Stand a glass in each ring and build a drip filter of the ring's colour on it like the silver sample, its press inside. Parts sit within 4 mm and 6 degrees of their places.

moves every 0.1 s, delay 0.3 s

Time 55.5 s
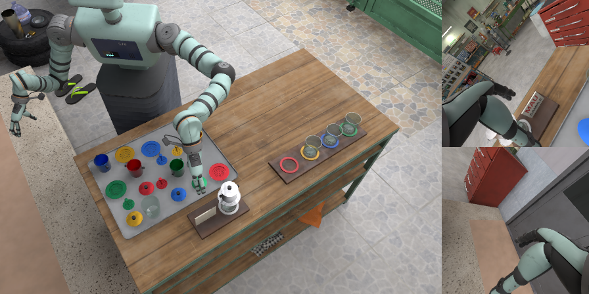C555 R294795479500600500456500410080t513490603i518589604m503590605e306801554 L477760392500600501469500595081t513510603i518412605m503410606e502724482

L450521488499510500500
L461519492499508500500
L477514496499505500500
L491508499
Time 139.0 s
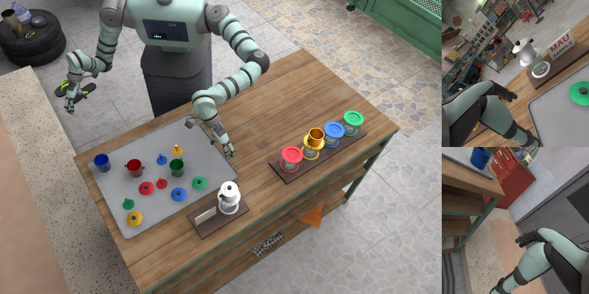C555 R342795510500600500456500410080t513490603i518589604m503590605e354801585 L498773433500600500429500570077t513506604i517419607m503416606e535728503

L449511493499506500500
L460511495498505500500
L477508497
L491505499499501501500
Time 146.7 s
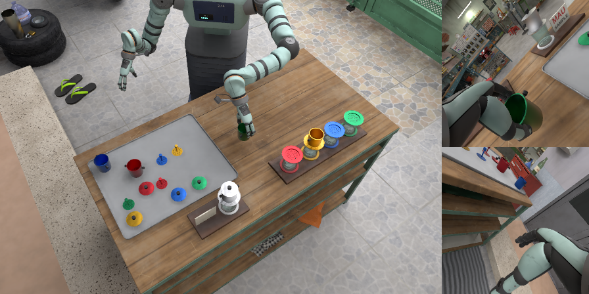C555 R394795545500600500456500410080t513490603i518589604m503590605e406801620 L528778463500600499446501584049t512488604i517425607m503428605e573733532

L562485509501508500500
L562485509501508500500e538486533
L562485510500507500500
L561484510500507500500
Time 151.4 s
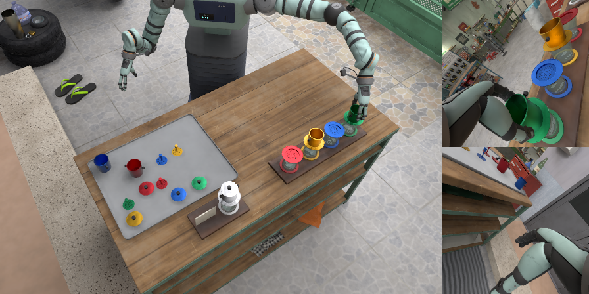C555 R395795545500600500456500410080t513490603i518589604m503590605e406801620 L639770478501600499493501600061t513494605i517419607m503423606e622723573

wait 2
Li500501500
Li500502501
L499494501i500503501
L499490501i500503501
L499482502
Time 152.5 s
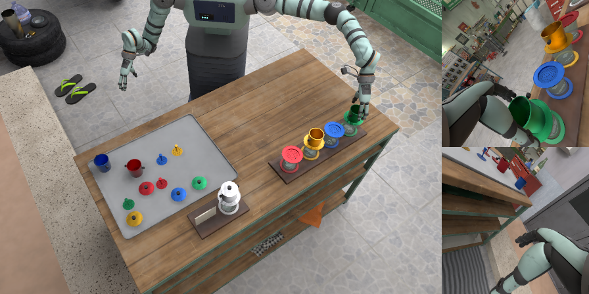C555 R395795545500600500456500410080t513490603i518589604m503590605e406801620 L639766478501600499493501600078t513506604i517415606m503416606e622721573

hold
hold
hold
B501499500
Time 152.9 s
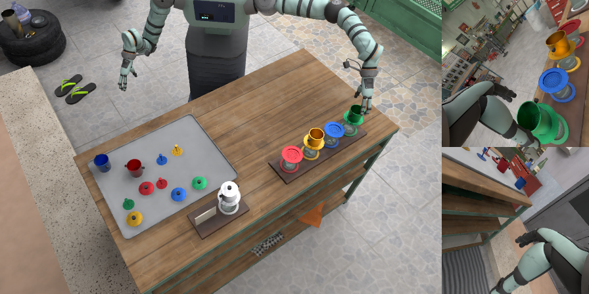C555 R395795545500600500456500410080t513490603i518589604m503590605e406801620 L639759478501600499493501600078t513506604i517416606m503416606e622720573

B506493500
B512485500
B519477500
B525470499
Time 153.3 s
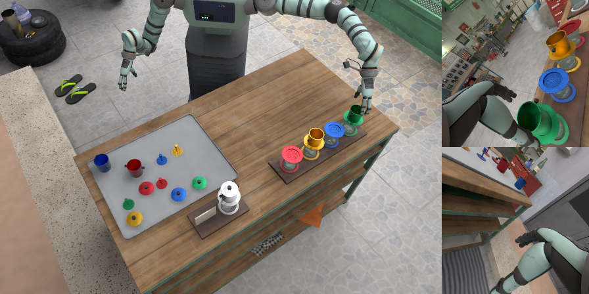C555 R394795545500600500456500410080t513490603i518589604m503590605e406801620 L639760478501600499493501600078t513506604i517416606m503416606e621720573

B530463499
L499497501 B535458500
B538454500
B540451499
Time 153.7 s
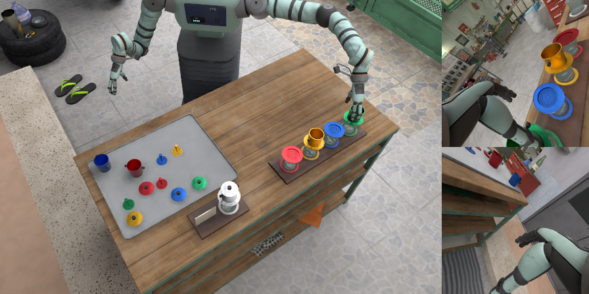C555 R382795537500600500455500411080t513490603i518589604m503590605e395800613 L626760470501600499493501600078t513506604i517416606m503416606e611720566

B542449499
B543449500
B541451500
B539453499
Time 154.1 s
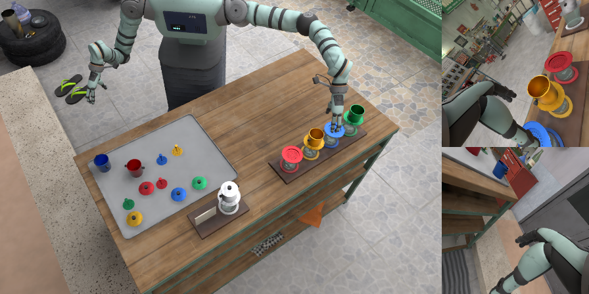C555 R359795523500600500455500411080t513490603i518589604m503590605e374801600 L603759455501600499493501600078t513506604i517416606m503416606e589720552

B535457499
B531462500
B526468500
B520475499
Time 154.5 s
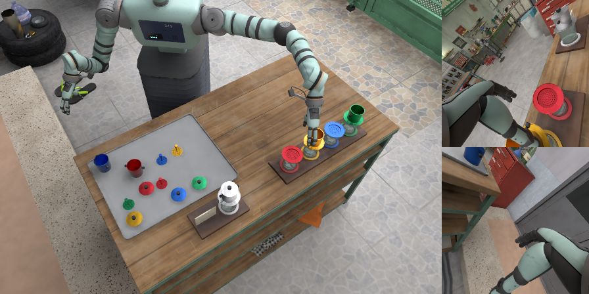C555 R335795508500600500455500411080t513490603i518589604m503590605e350801584 L579759440501600500493501600078t513506604i517416606m503416606e565720537

L502500502500500501500 B514484499
B507492500
L503500502
L502499503
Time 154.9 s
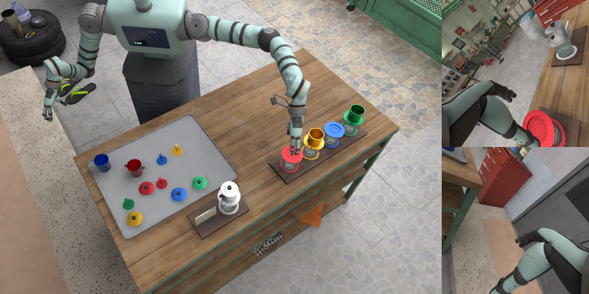C555 R320795499501600500455501411080t513490603i518589604m503590605e334801575 L564759431501600500493500600078t513506604i517416606m503416606e549719527

hold
hold
hold
hold
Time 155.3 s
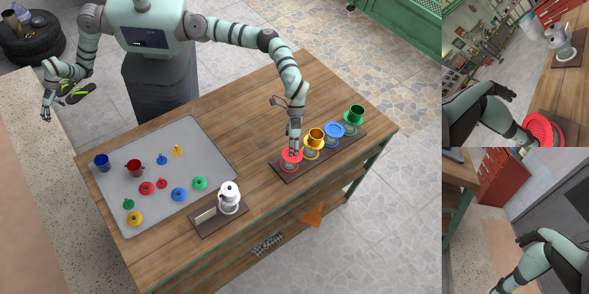C555 R320795499500600500455500411080t513490603i518589604m503590605e332801573 L564759431500600499493501600078t513506604i517416606m503416606e547719526

hold
hold
L497496501
L492494501
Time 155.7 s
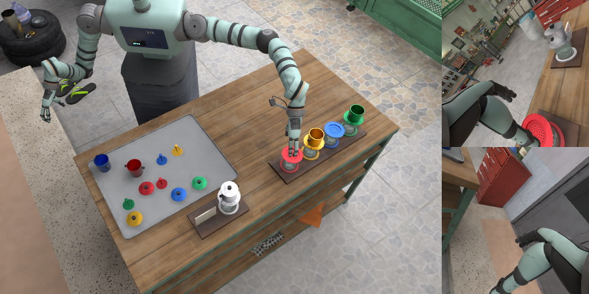C555 R320795498500600500455500411080t513490603i518589604m503590605e332801573 L564759430500600500493500600078t513506604i517416606m503416606e547720525

L478494502500501500500
L463496502500503500500
L449500501500503501500
L439504501500504501500
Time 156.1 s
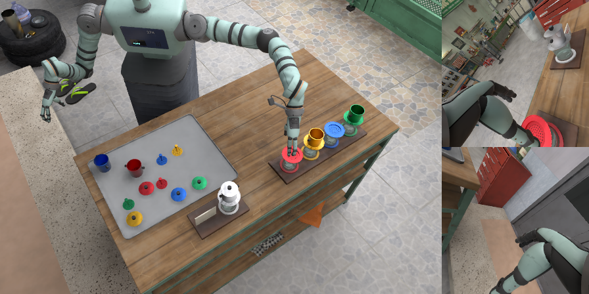C555 R320795498500600500455500411080t513490603i518589604m503590605e332801573 L561758430500600500493500600078t513506604i517416606m503416606e547719526

L435506502500504500500
L434506502500504501500
L433506502500505501500
L434507502500505501500
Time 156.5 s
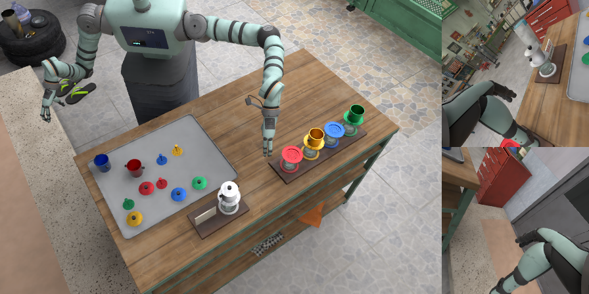C555 R320795498500600500455500411080t513490603i518589604m503590605e332801573 L538760431501600500499500600078t513506604i517416606m503416606e548717527

L435507501500504500500
L434507501500504500500
L434507502500504501500e480514469
L434507502500504501500e476512468
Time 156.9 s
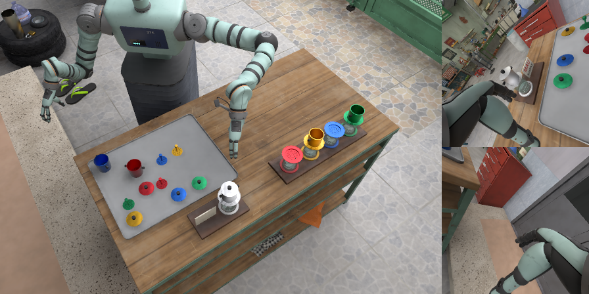C555 R320795498500600500455500411080t513490603i518589604m503590605e332801573 L509764431500600500505500600078t513506604i517416606m503416606e545720522

L434506502500504500500
L435506502500505500500
L435507502500505501500
L435507502500504501500
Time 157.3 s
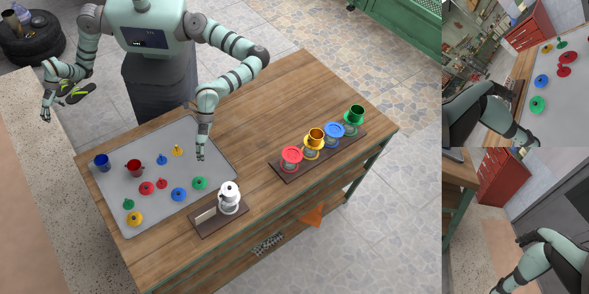C555 R320795498500600500455500411080t513490603i518589604m503590605e332801573 L480767431500600500510500599078t513506604i517416606m503416606e537726509

L435507502500504500500
L435507502499504500500
L435507502499504501500
L436507502500504501500
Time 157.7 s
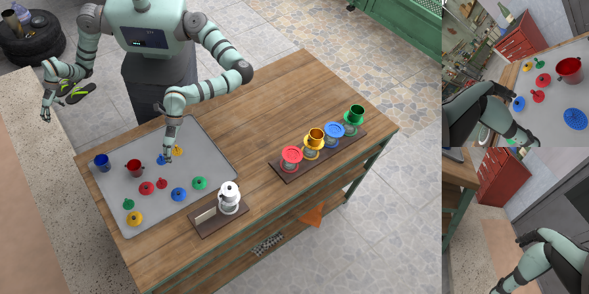C555 R320795498500600500455500411080t513490603i518589604m503590605e332801573 L451771431500600501517499599078t513506604i517416606m503416606e521732495

L436507501499504500500
L435507501499504500500
L436507502499504501500
L438507502499504501500
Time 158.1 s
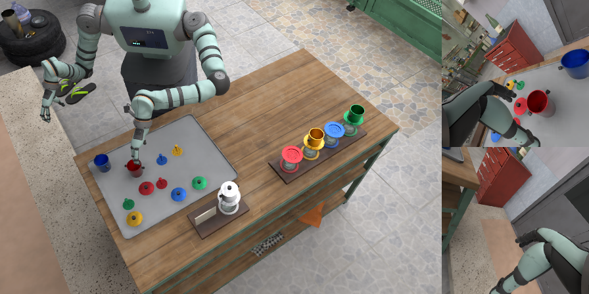C555 R320795498500600500455500411080t513490603i518589604m503590605e332801573 L422775432500600501523499597078t513506604i517416606m503416606e499736485

L447508501499504501500
L459509501499503501500
L477508501
L491505500
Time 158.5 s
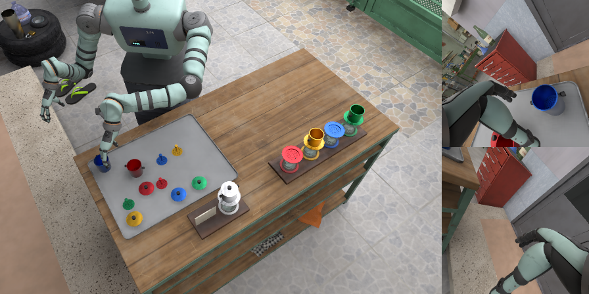C555 R320795498500600500455500411080t513490603i518589604m503590605e332801573 L394779432501600501529499596078t513506604i517416606m503416606e473738483

hold
hold
L501499501
hold
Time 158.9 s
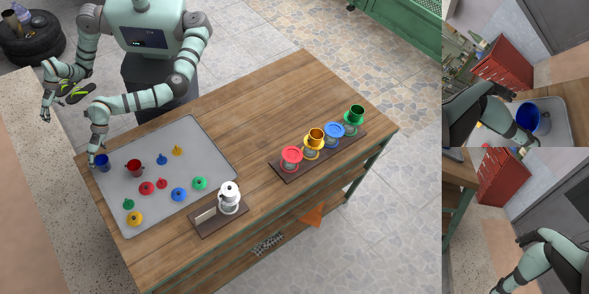C555 R320795498500600500455500411080t513490603i518589604m503590605e332801573 L384782432501600500530500595078t513506604i517416606m503416606e460740485

Lt500497500i500501500m500502500
L502501501t500495500i500503500m500504500
L502505500t500495500i500503500m500504500
L502513500t500495500i500503500m500504500
